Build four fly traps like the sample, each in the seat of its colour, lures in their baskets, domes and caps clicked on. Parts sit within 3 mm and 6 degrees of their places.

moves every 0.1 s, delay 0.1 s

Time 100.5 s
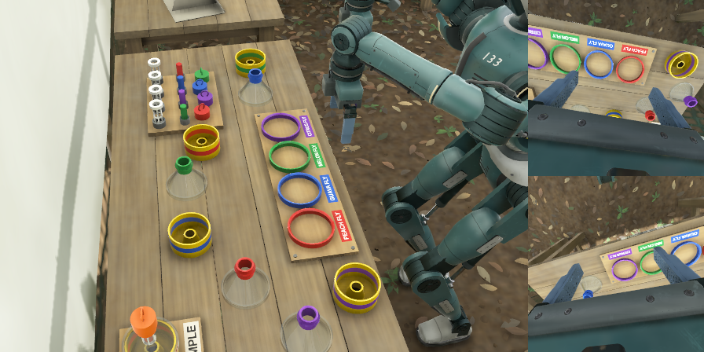C545 R562698562501600500510500400110e586654632 L544692483500600500509499400110e602650437

hold
R500498500 L500498500
R500492500e500492500 L500492500e500492500
R500484500e500483500 L500483500e500483500
R500477500e500478500 L500476500e500477500
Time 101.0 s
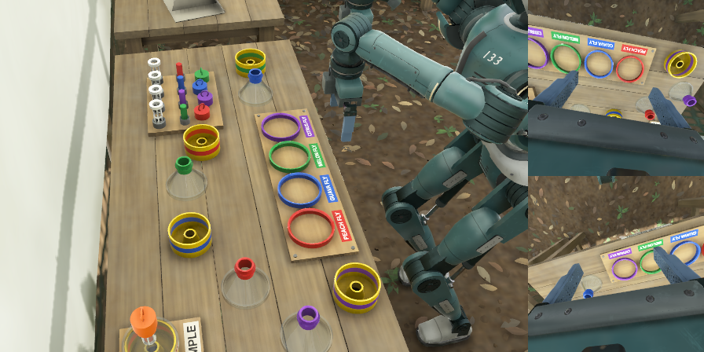C545 R562695562501600500510500400110e586653632 L544690483501600500509500400110e602649437

R500473500e500476499 L500473500e500476501
R500474500e500476499 L500474500e500477501
R500477500e500478500 L500477500e500478500
R500479500e500479500 L500479500e500478500
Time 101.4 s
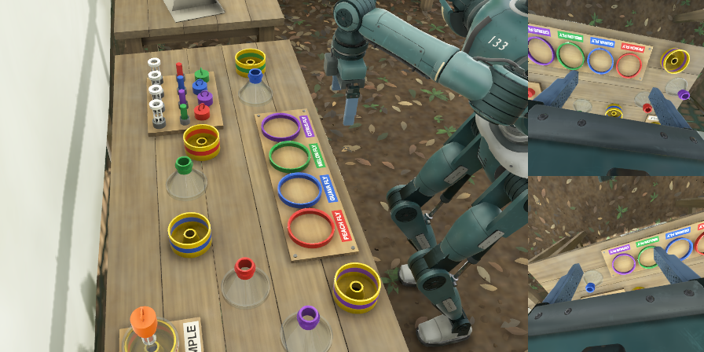C545 R562684562501600500510500400110e586643631 L544679483500600500509500400110e602639437

R500479500e500479500 L500480500e500479500
R500479500e500479500 L500480500e500479500
R500482500e500480500 L500482500e500480499
R500488500e499483501 L500488500e500483498
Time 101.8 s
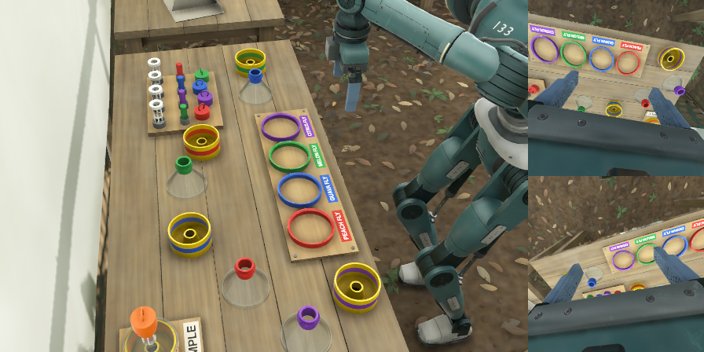C545 R562675562501600500510500400110e586634631 L544670483500600500509500400110e602629437

hold
hold
L500500500
hold
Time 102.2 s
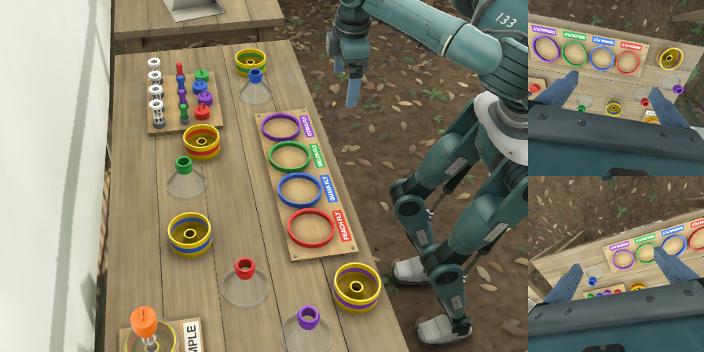C545 R562674562501600500510500400110e585630632 L544668483501600500509499400110e602625437

hold
B501500500
B507498501
B518494502
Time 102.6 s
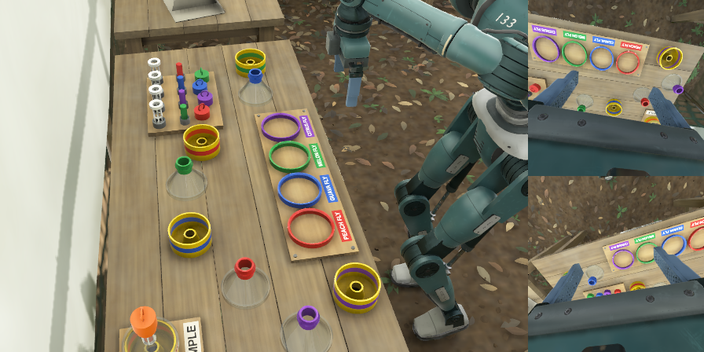C545 R562673562501600500510500400110e585630632 L544668483500600500509500400110e602625437

B530490504
B541487505
B550485506
B556483507
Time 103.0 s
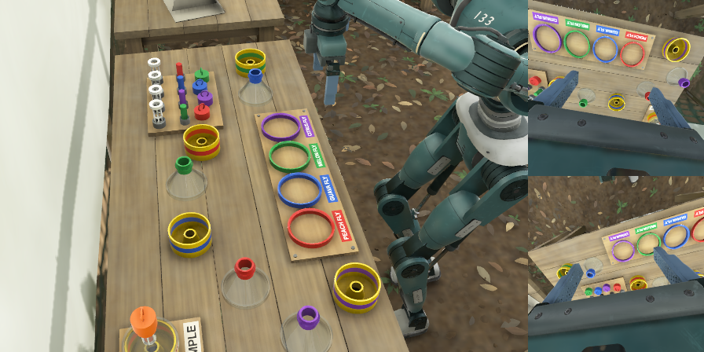C545 R548673564501600500511500401110e573630633 L531668485500600500510500401110e591625439

B561481508
B563480508
B563480507
B561481507
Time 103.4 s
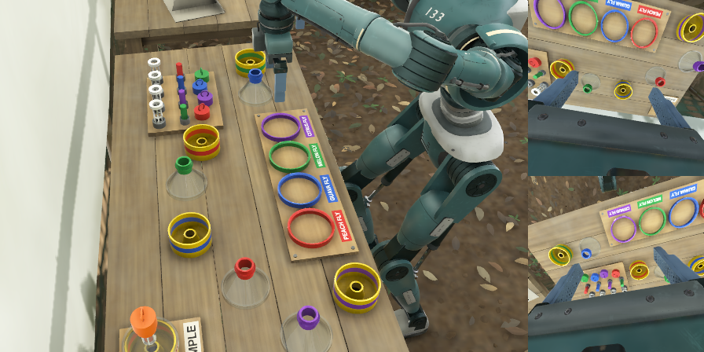C545 R520673567501600500513500401110e545630637 L505668487500600500512500401110e567625442

B556483507
B550485507
B542487505
B533490504
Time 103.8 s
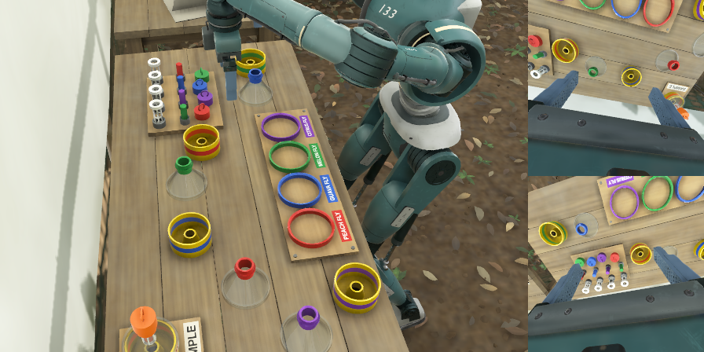C545 R495674569501600500515500401110e518630639 L482668489501600500514499401110e544625445

B521493503
B510497501
hold
hold
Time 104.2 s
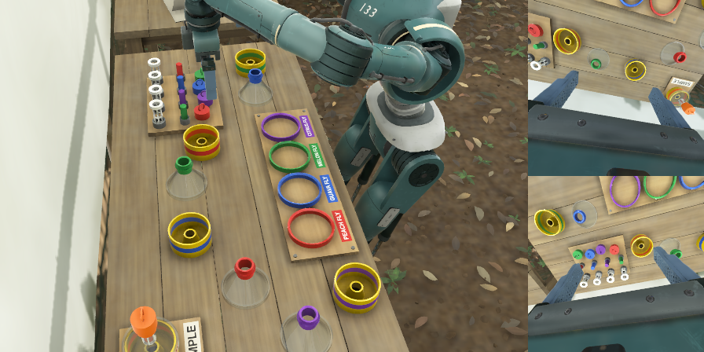C545 R487673569501600500516500401110e506630640 L474668489501600500515499401110e534625447

hold
hold
hold
hold
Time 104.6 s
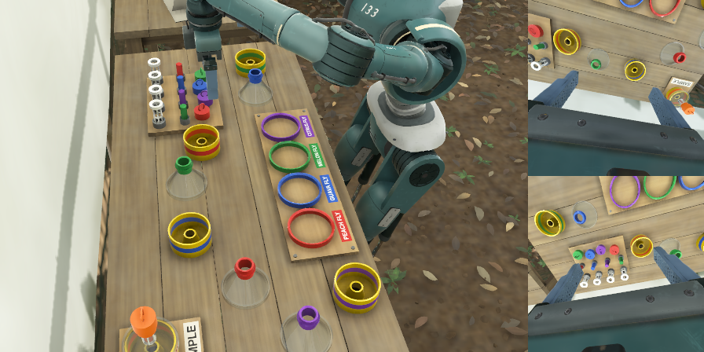C545 R487673569501600500516500401110e507630640 L474668489500600500515500401110e535625447

R492507499500500500460
R483515498500500500460
R475528498500500500460
R472537497500500500460
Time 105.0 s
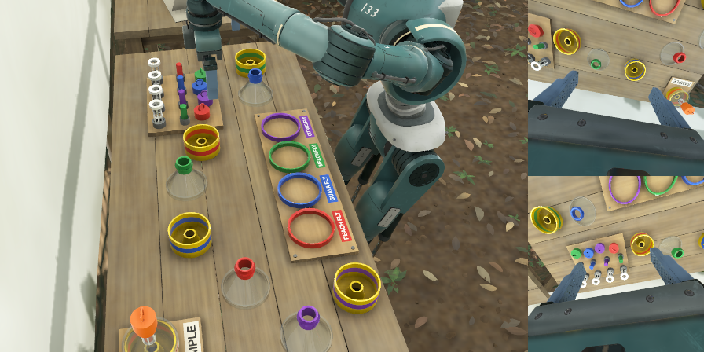C545 R483678569501600500516500401096e505632639 L474668489500600500515500401110e535625447

R472542497500500500460
R472542497500500501460e490517492
R472542498500500501461e491517492
R473542498e491518491
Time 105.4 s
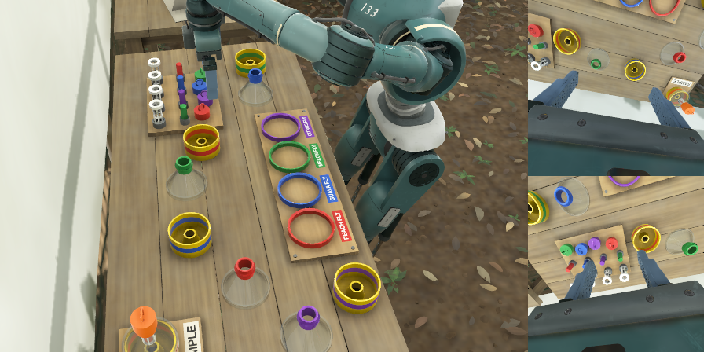C545 R471695568501600500516500401060e500640637 L474668489500600500515500401110e534625447

R474544497
R474544497
R474543497500500501500
R474543498
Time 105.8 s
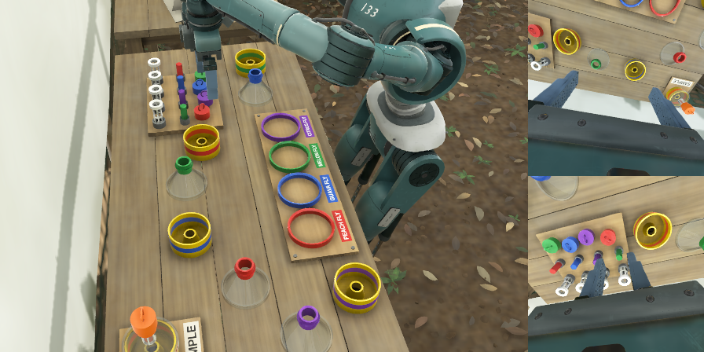C545 R460714567501600500516500401034e496648632 L474668489500600500515500401110e534625447

R475543498
R476543498
R480540498
R484534498
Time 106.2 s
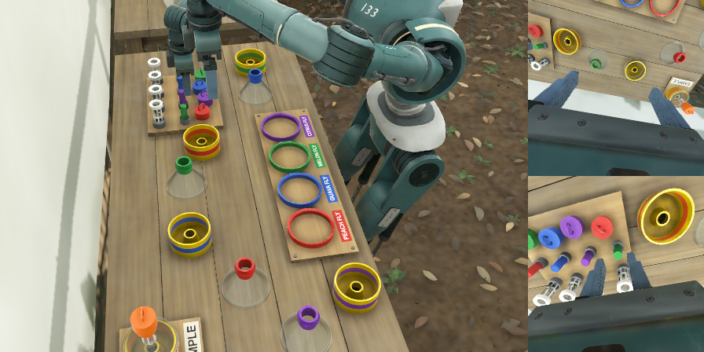C545 R449733566501600500516500401034e493659625 L474668489500600500515499401110e534625447

R491520499
hold
hold
R500499500
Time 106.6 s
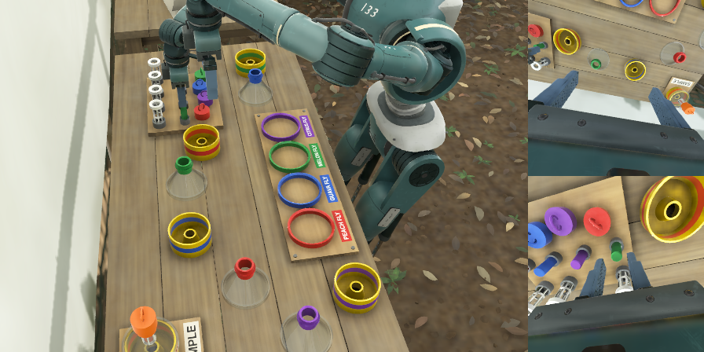C545 R446740566501600500516500401034e492664621 L474668489500600500515500401110e534625447

R500501500
R500510499
R501518499
R501514499
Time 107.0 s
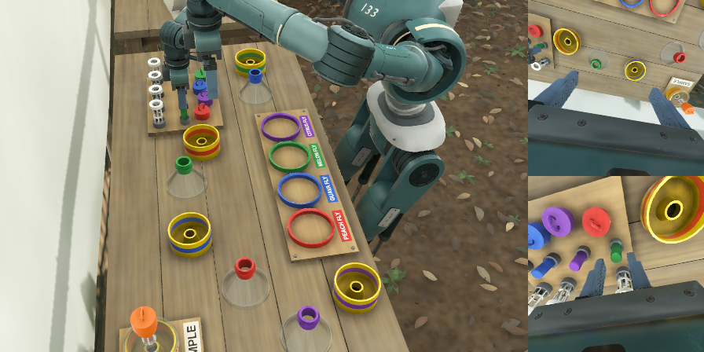C545 R446742566500600500516500401034e492665621 L474668489500600500515500401110e534625447

R500505500
hold
hold
R500500499500500500482
hold
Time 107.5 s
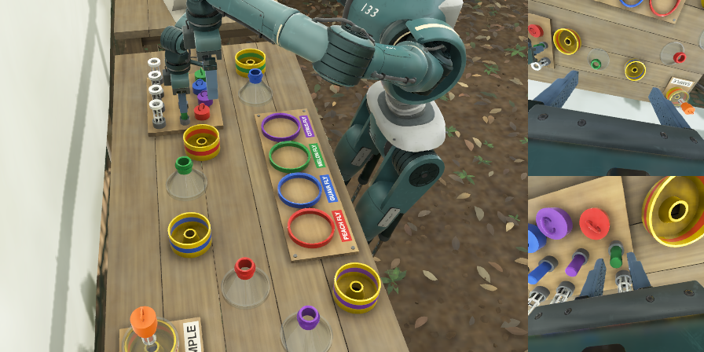C545 R446745566500600500516500401034e492667620 L474668489500600500515500401110e534625447

hold
hold
hold
hold
R500493500
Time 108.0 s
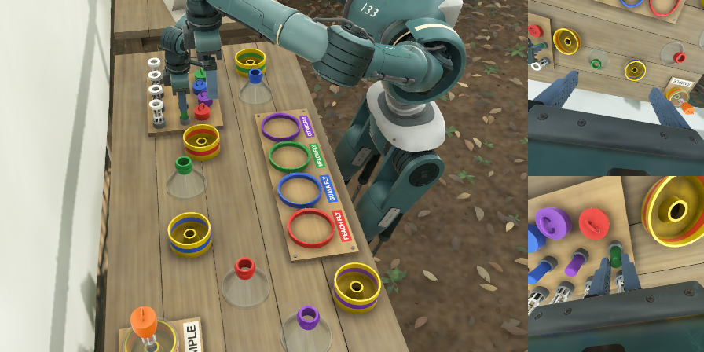C545 R446745565500600500516500401018e492667620 L474668489500600500515500401110e534625447

R500480500
R498465500
R493455500e500475500
R483454498
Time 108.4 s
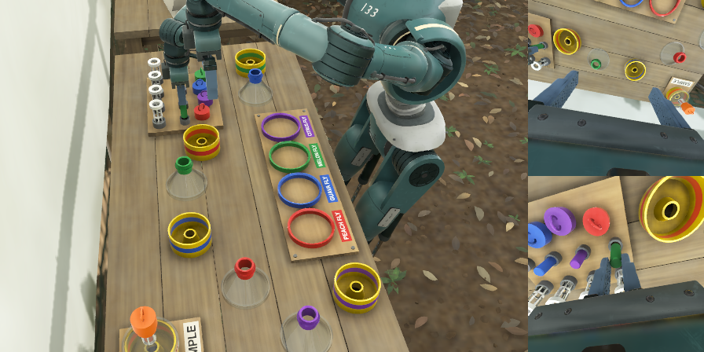C545 R446737565500600500516500401018e492663621 L474668489500600500515500401110e534625447

R472461495
R464476493
R462493493
R472504495
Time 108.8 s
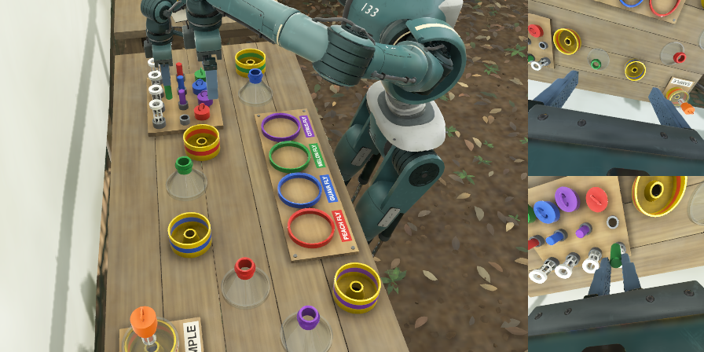C545 R435721564500600500516500401018e491657612 L474668489500600500515499401110e534625446

R487505498
hold
hold
hold
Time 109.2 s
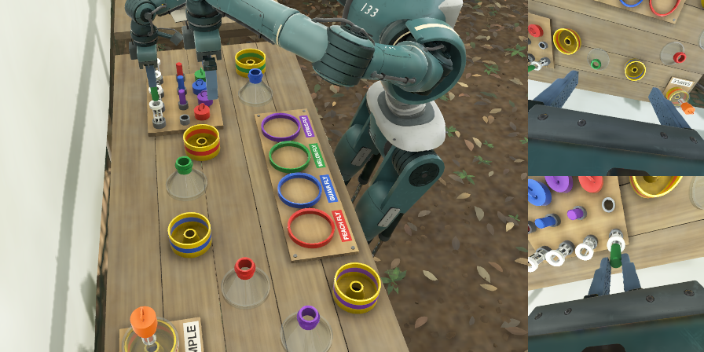C545 R427722563500600500516500401018e490660602 L474668489500600500515499401110e534625446

hold
R499505499
R499511499
R499516499
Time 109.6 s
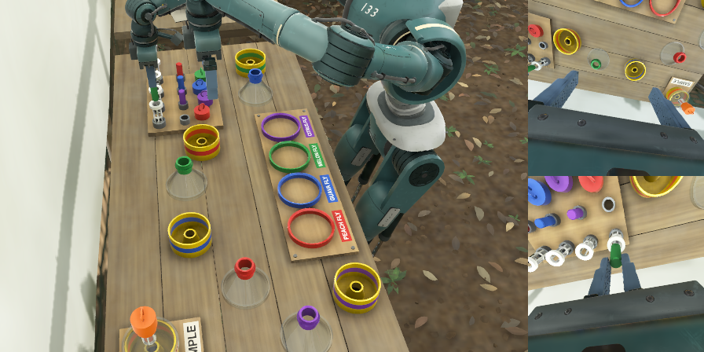C545 R427723563500600500516500401018e490660602 L474668489500600500515500401110e534625446

R499518500
R500522500
R500526501
R500524500
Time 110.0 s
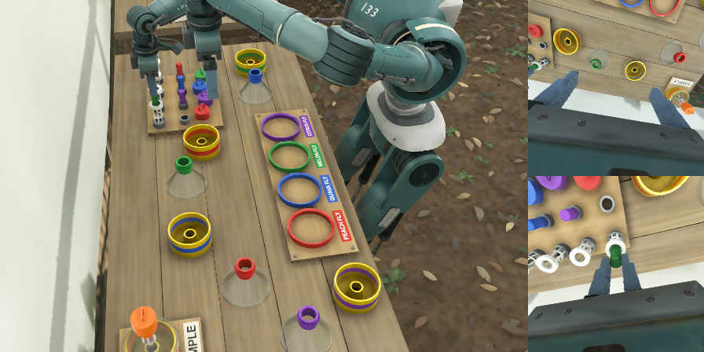C545 R427731562500600500516500401018e490664601 L474668489500600500515500401110e534625446

R500519500
R500511500
hold
hold
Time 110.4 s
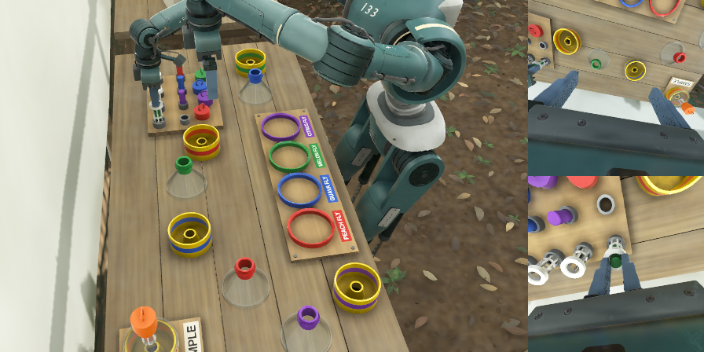C545 R427739563500600500516500401018e491669599 L474668489500600500515500401110e534625446

hold
R500499500500500500516
hold
hold
hold
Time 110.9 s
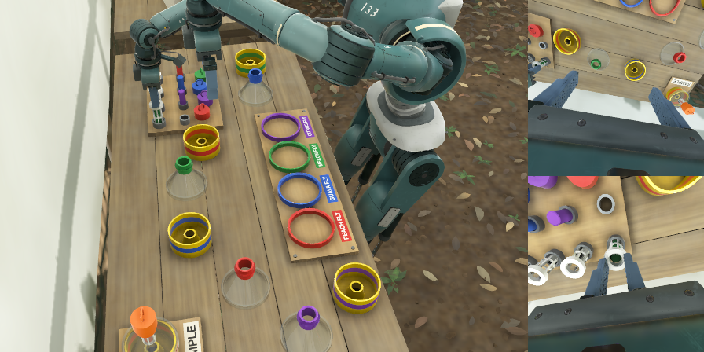C545 R427739563500600500516500401029e491669599 L474668489500600500515500401110e534625446

R499499500 L498505496
R499498500 L495514490
R501494504 L492527484
R505488513 L491539480
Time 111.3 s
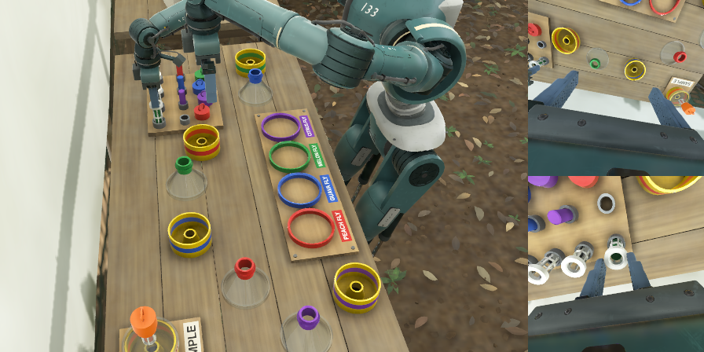C545 R427738563500600500516500401034e491669599 L473670488500600500515500401110e534626446

R507488524 L490547478
R510492531 L490549478
R511497534 L490550478e498520492
R511500535 L490550478
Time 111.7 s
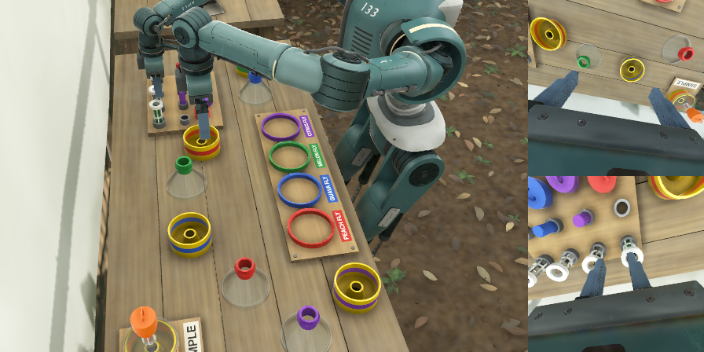C545 R430734571500600500516500401034e491664613 L469689479501600500515500401110e533636441

R511502535 L490549479
R511503535500500500500 L490549479
R511505534 L490550480
R510507534 L491550480
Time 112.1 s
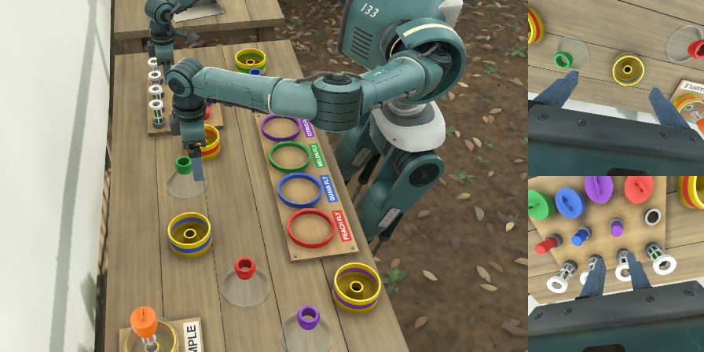C545 R435734586500600500516500401034e494663629 L465710470501600500515500401110e532645438

R510509531 L491550480
R509511526e509500520 L491550480e493522504
R506510518 L491548483
R502505508 L493543485
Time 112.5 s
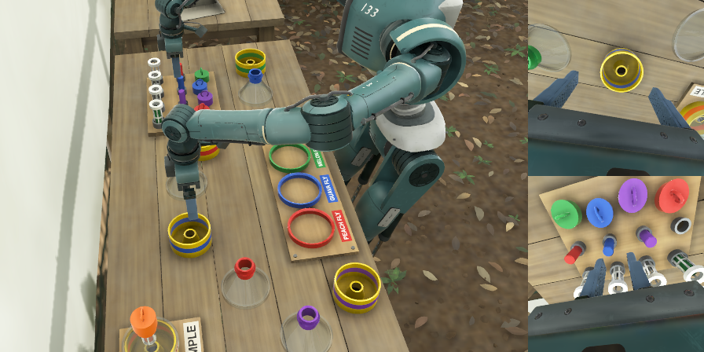C545 R440738599500600500516500401034e499663640 L461732462501600500515500401110e529656439

L496531490
L498514495
hold
hold
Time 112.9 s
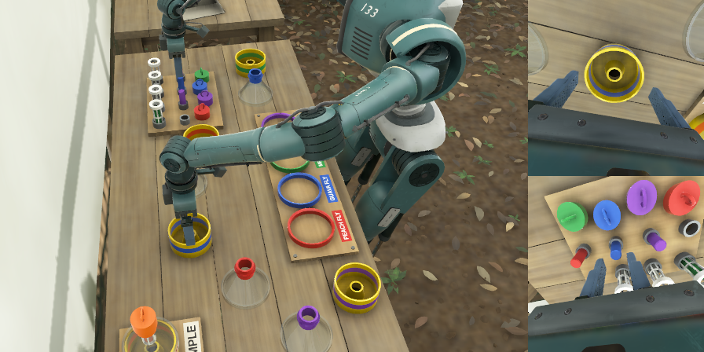C545 R440739601500600500516500401034e499663642 L459745457501600500515500401110e527663441

hold
R500500500
R500502500 L500502500
R501511500 L500511501
R501519500 L500521501
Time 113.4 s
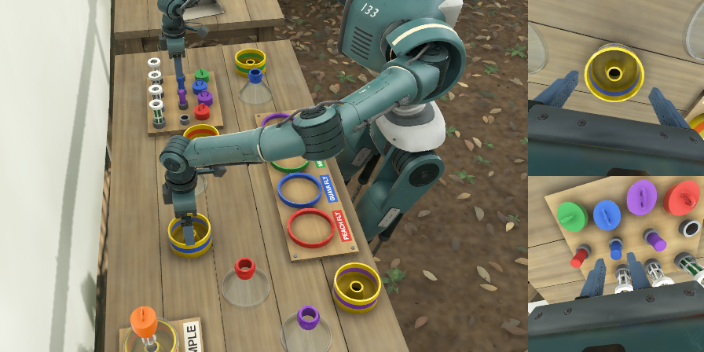C545 R440740601500600500516500401034e499663642 L459745457501600500515500401110e527663441

R501516500 L499527501
L499525501500500501500
L500515501
hold
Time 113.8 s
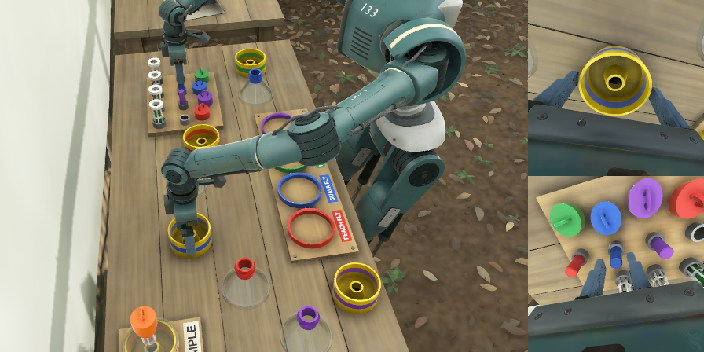C545 R441745601500600500516500401034e499666641 L458755458500600500515500401110e525669444

hold
L500500500
R499500500500500500482 L500500500500500500486
hold
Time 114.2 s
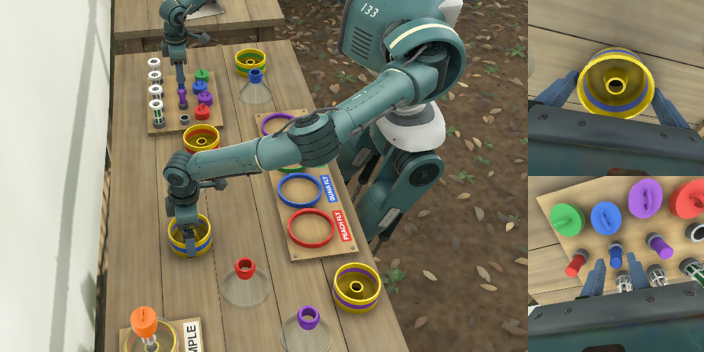C545 R441745601500600500516500401034e499666641 L458756458500600500515500401108e525669444

R500500499
hold
R500499500
R500492500 L500496500500500500496
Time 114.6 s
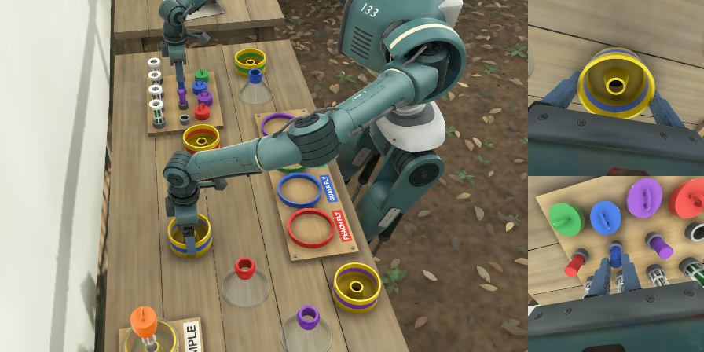C545 R441745601500600500516500401018e499666641 L458756458500600500515500401099e525669444

R500483500 L502492501
R500474500500502500500 L515485508
R499469500500505500500 L530481517
R495466499500506500500 L541482523
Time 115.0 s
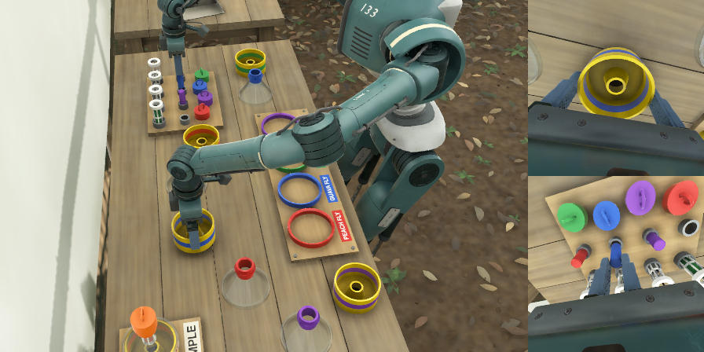C545 R440737601500600500514500401018e500663642 L463752460500600500515500401099e527667441

R491468498500505500500 L546486526e521481481
R485472497500505500500 L548490528500500499500e518483485
R479476496500506500500 L549492529
R474483495500506499500 L550494529
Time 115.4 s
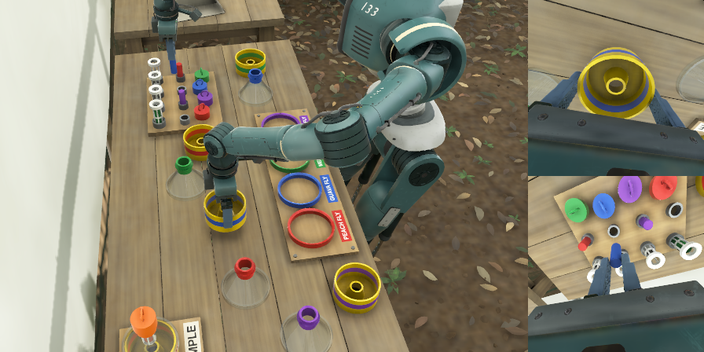C545 R435724600500600500505500400018e499657640 L482746471499600500515500401099e536658432

R471490495500505500500 L550494529
R474500495500505500500 L549495529
R478506496500504500500 L549495529
R487506498 L549497528e503499499
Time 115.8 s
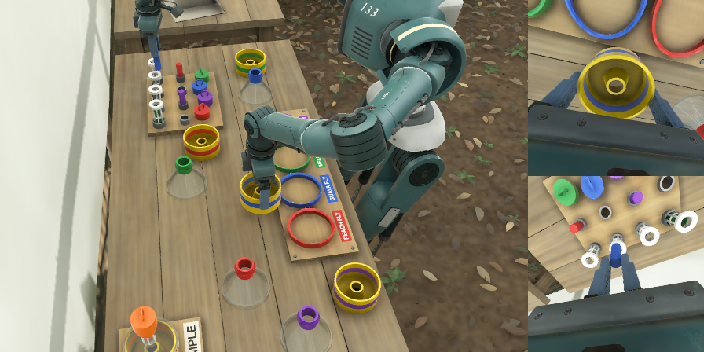C545 R424721598501600500498500400018e493658627 L503743483499600500515500401099e542656428

L549499528e498499502
L544502526
L537504521
L521504512
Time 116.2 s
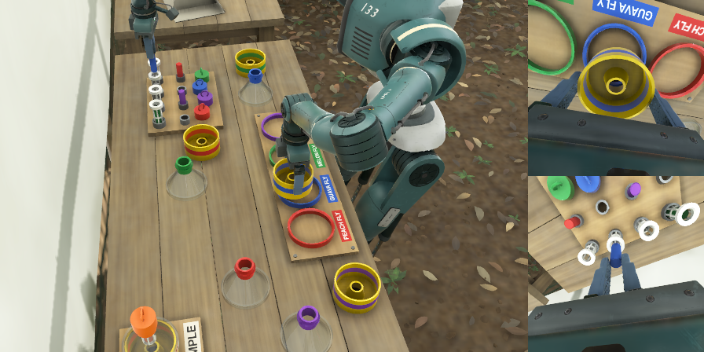C545 R422722598500600500497500400018e492660622 L525744494499600500515500401099e542657428

L507501504
hold
L500500500
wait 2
R499505500 L499507499
